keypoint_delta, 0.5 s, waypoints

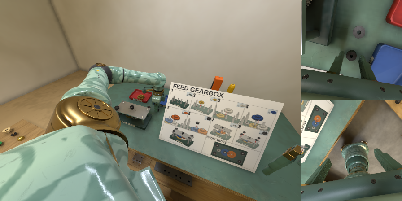R 295 275 41, 0 100 0, 47 0 -88, 110. L 43 495 536, -1 100 0, 31 0 95, 38. Base. Head 62 39. Camera 524, 0 63 78, 100 0 0

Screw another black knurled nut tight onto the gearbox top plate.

R500500500 L500514499488499465512499537 B500500500
